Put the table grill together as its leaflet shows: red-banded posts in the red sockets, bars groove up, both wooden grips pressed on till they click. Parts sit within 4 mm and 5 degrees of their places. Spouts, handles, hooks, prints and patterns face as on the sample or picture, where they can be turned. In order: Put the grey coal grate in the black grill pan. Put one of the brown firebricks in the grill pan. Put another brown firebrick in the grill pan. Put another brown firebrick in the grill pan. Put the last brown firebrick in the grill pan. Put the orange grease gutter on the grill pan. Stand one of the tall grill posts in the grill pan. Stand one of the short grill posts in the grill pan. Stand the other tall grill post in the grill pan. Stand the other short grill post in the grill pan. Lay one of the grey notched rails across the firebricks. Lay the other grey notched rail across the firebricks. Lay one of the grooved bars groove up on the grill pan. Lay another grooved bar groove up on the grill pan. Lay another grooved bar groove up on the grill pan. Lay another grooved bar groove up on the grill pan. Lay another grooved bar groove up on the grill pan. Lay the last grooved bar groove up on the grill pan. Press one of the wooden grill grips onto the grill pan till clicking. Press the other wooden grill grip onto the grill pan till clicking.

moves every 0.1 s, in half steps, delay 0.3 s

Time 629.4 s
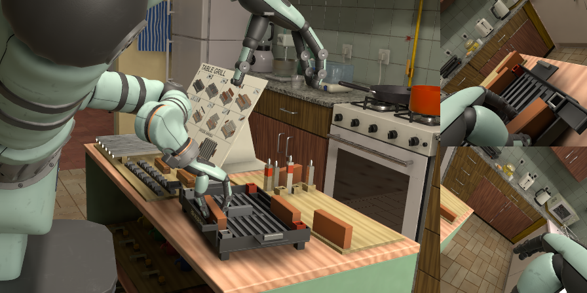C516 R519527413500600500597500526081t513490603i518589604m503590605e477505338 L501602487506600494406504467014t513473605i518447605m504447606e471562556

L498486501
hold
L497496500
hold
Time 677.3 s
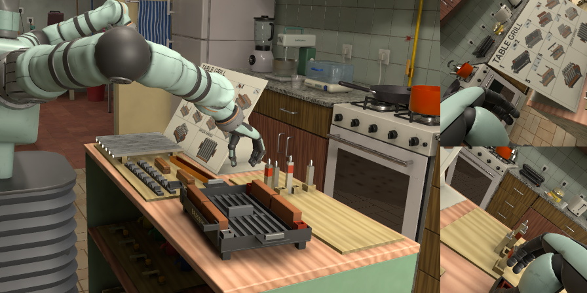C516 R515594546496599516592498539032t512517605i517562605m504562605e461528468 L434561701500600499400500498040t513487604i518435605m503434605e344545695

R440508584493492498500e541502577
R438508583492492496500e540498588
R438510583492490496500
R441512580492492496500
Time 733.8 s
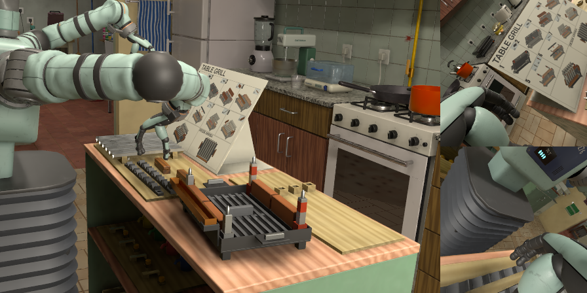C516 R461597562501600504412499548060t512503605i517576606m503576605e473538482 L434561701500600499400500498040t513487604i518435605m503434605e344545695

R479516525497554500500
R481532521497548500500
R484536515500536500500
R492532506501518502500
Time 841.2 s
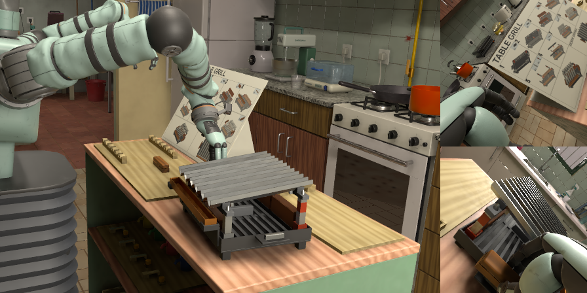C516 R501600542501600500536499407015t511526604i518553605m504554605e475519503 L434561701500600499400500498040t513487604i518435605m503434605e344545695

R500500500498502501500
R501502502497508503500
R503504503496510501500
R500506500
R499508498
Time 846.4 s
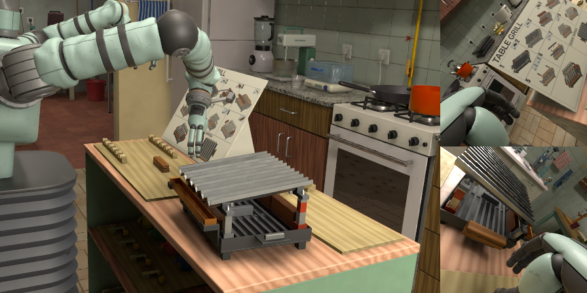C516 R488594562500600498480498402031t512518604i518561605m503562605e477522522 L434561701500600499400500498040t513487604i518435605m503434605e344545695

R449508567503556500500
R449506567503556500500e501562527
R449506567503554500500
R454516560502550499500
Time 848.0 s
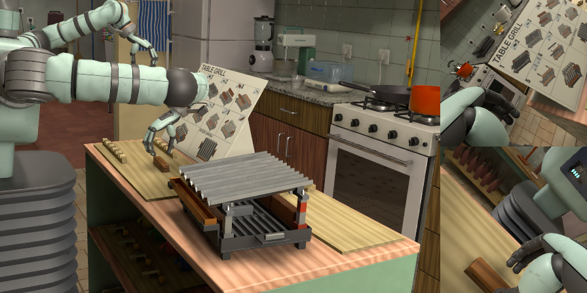C516 R462607597500600500409500459031t512518604i518561605m503562605e477552538 L434561701500600499400500498040t513487604i518435605m503434605e343545695

R499516498t501503500i500498500m500497500
Rt501505500i500496500m500495500
R499500496m500495500
Rt500504500i500496500m500495500
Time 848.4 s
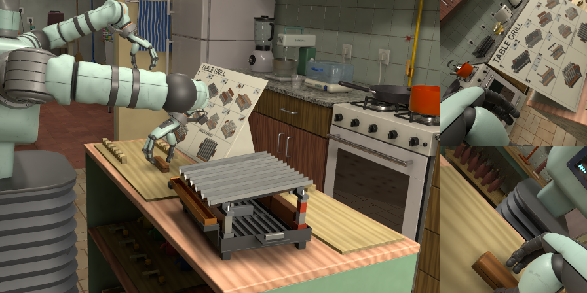C516 R462613597500600500409500459031t512518604i518561605m503562605e477555539 L434561701500600499400500498040t513487604i518435605m503434605e343545695

Rt500504500i500496500m500495500
Ri500496500m500495500
Rt500504500i500496500m500494500
Rt500501500i501500500m500499499
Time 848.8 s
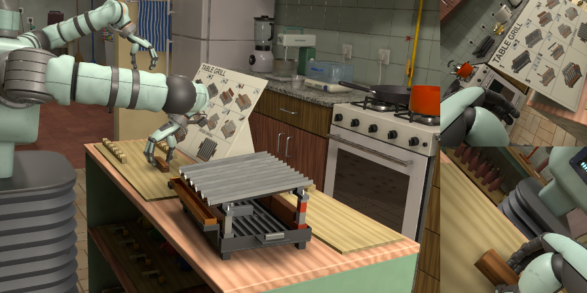C516 R462614597500600500409500459022t513522604i517557605m503556605e476556539 L434561701500600499400500498040t513487604i518435605m503434605e343545695

Rt501512497i500494498m500496498
Rt502523491i499488495m501494496
Rt503529487i499483493m501490495
hold
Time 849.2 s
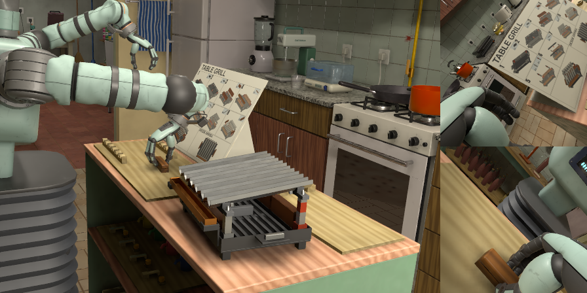C516 R462614597500600500409500459018t513523605i518554605m503553606e476556539 L434561701500600499400500498040t513487604i518435605m503434605e343545695

Ri500482493m500489496
Rt502526489i499482493
R499494498
R499478498
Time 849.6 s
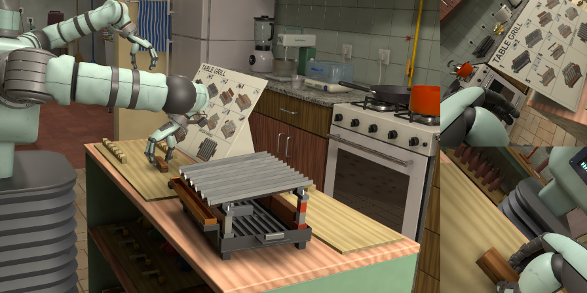C516 R462614597500600500409500459015t514526604i518553605m504553605e476556539 L434561701500600499400500498040t513487604i518435605m503434605e343545695

R497460497
R499446496
R501436494500498500500
R503432488500496500500
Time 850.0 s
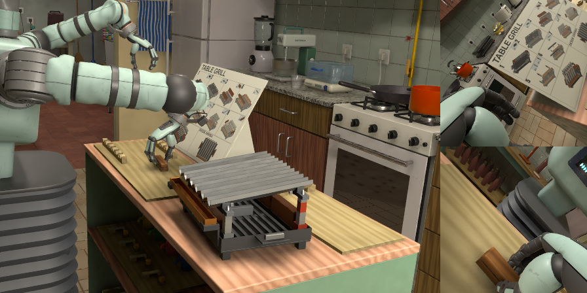C516 R462612597500600500409500459015t513526604i517553605m503553605e477555539 L434561701500600499400500498040t513487604i518435605m503434605e343545695

R508436478500494500500
R517440466500490500500
R524446450500484500500
R538456423500474500500
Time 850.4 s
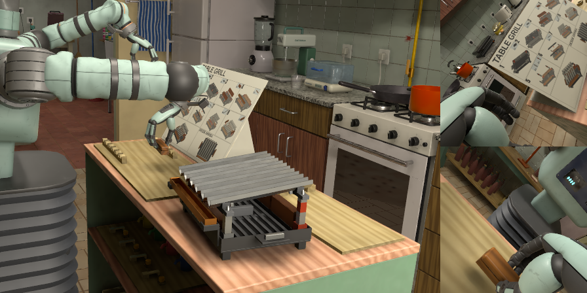C516 R463599596500600500409500458015t513526604i517553605m503553605e478547537 L434561701500600499400500498040t513487604i518435605m503434605e343545695

R552468399500466500500
R558476387500462500500
R560480383497460500500
R560482383497460500500
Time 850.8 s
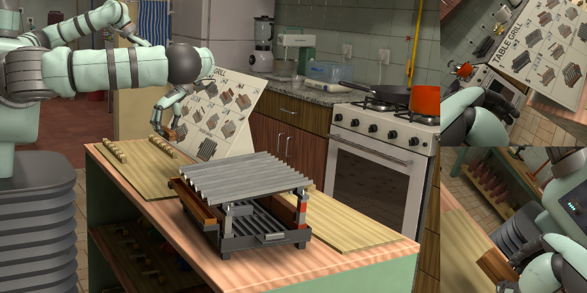C516 R469588585500600501416501446015t513526604i517553605m503553605e479536528 L434561701500600499400500498040t513487604i518435605m503434605e343545695

R558482384499460498500
R560482383499460498500
R561482382497460500500
R561482384497460500500
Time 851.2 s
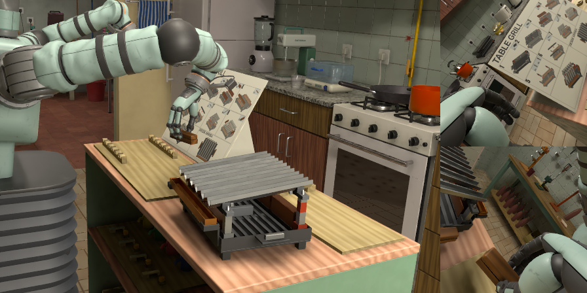C516 R482584561500600501435501424015t513526604i517553605m503553605e478523512 L434561701500600499400500498040t513487604i518435605m503434605e343545695

R561484384499460498500
R560484383499460498500
R561482382499460498500
R561482382497458497500
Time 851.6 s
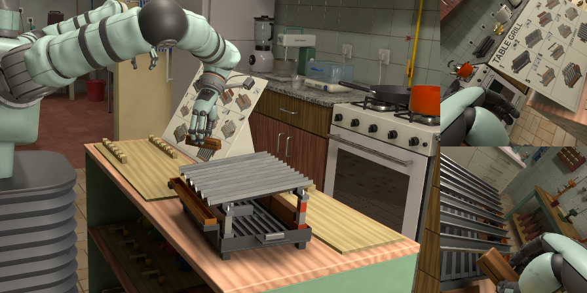C516 R495580536499600501460501409015t513526604i517553605m503553605e472514496 L434561701500600499400500498040t513487604i518435605m503434605e343545695

R560482383497458497500
R560482383499460498500
R561482384497460497500
R561490384497460497500
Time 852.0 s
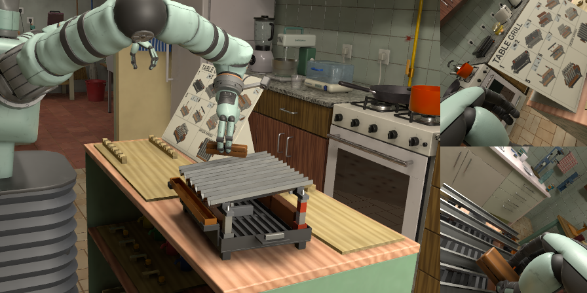C516 R508577511499600502489501401015t513526604i517553605m503553605e464511481 L434561700500600499400500498040t513487604i518435605m503434605e343545695

R558500390497462497500
R544520411497470497500e487534467
R531540437499478498500
R520556458499486498500
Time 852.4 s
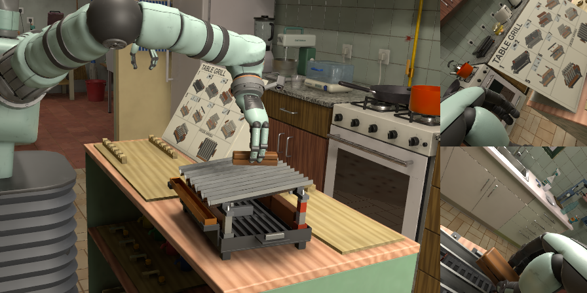C516 R521574486499600502518502402015t513526604i517553605m503553605e456514468 L434561700500600499400500498040t513487604i518435605m503434605e344545695

R511566478497492497500
R504570492
R500568497t501527488m501489495
R499556498
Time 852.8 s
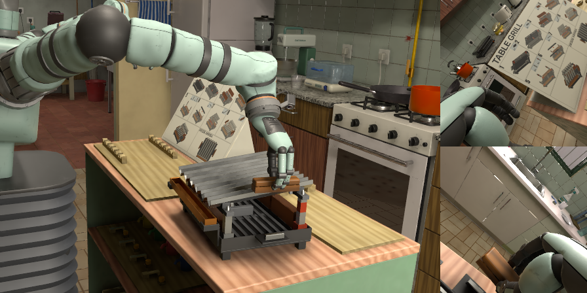C516 R529583471499600501535501406015t513526604i517553605m503553605e454520463 L434561700500600499400500498040t513487604i518435605m503434605e344545695

R497540500
R497520500
hold
hold
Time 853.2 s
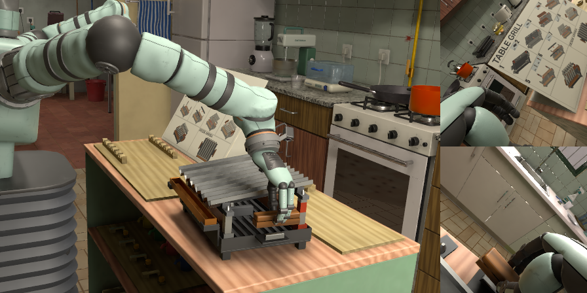C516 R530598470500600500536500407015t513526604i517553605m503553605e457523465 L434561700500600499400500498040t513487604i518435605m503434605e344545695

L497498500
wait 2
R497498500501498502500
R497502500500494503500
R497504500
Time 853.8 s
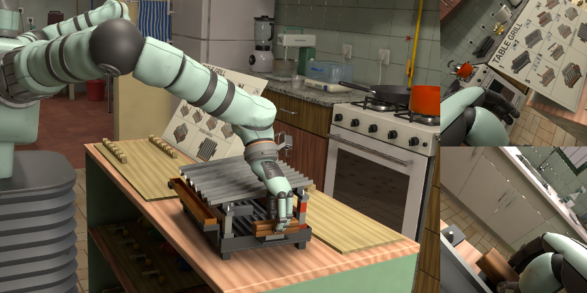C516 R530601470500600500536500407015t513526604i517553605m504553605e458524466 L434561700500600499400500498040t513487604i518435605m503434605e344545695

R497506500498498501500
R497506500
R497506500
R497508500
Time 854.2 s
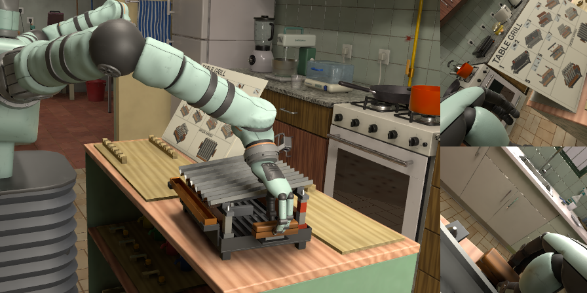C516 R530602470499600500539500408015t513526604i517553605m504553605e458524466 L434561700500600499400500498040t513487604i518435605m503434605e344545695

R499508498
R499508498
R499512498
R499514498
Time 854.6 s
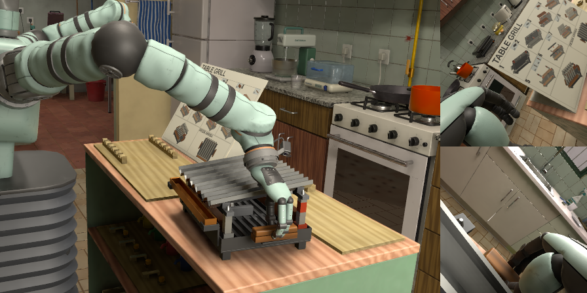C516 R530604470499600499539500408015t512526604i517553605m504553605e459525466 L434561700500600499400500498040t513487604i518435605m503434605e344545695

R499518498
R499522498
R499522498t504527488m500489496
R499522498
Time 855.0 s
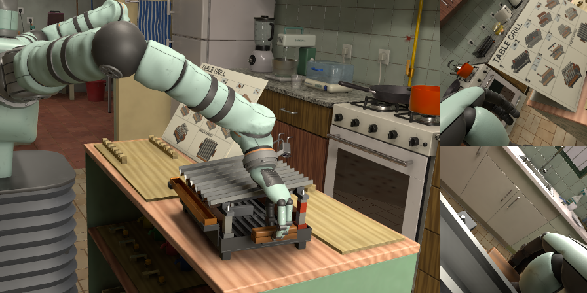C516 R529604470499600499539500408014t512526604i517553605m504553605e460525467 L434561701501600499400501498040t513487604i518435605m503434605e344545695

R499526498
R500530497
R499534496
R503504495501500502500
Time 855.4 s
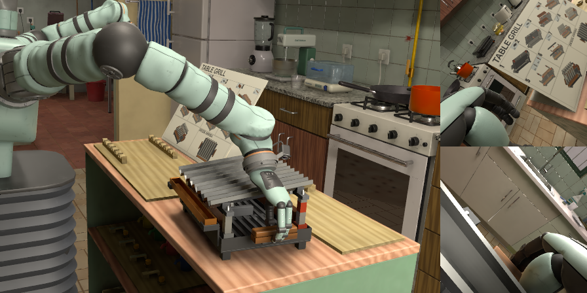C516 R529606470499600499539500408014t512527604i517554605m503554605e460526467 L434561701501600499400501498040t513487604i518435605m503434605e344545695

R503504495
hold
hold
hold
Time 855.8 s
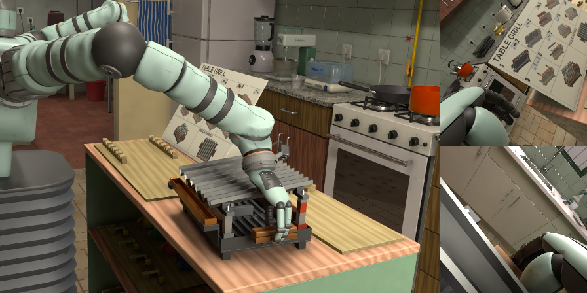C516 R529605471499600500539501408015t512527603i517554605m503554606e460526467 L434561701501600499400501498040t513487604i518435605m503434605e344545695

hold
R499500498498500501500
R499494498
hold
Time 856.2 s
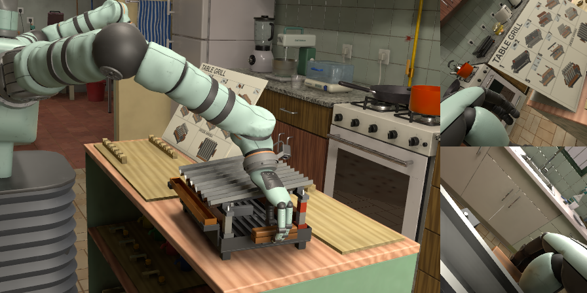C516 R530606470499600500539501408015t512526604i517553605m503553605e460526467 L434561701500600499400500498040t513487604i518435605m503434605e344545695

hold
hold
hold
R499496498t502521492i500487495m501492496
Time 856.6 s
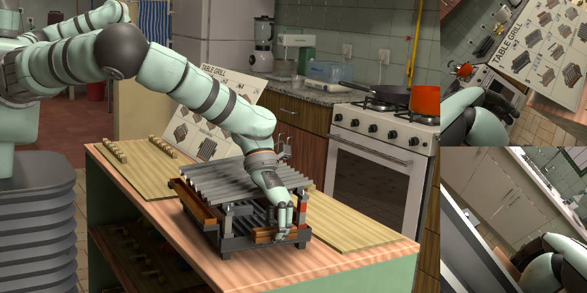C516 R530605470498600500539500408015t512526604i517553605m503553606e460526467 L434561700500600499400500498040t513487604i518435605m503434605e344545695

Rt501507498i500495499m500497499
Rt500499500i500501500m500501500
Rt500499500m500501500
R497496500t500499500i500502500m500502500
Rt500499500i500502500m500503500
Rt500498500i500503500m500503500
hold
R497494500i499500500
